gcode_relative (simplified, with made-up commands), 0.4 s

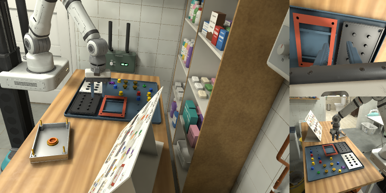R 468 -328 101, 1 -6 -100, -97 -24 0, 38. Base. Camera 642 -1196 614, 4 86 -50, 99 1 10

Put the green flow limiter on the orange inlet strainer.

G91 G1 X53.6 Y79.9 Z-1.9 A0.9 B0.1 C0.0 S37.8
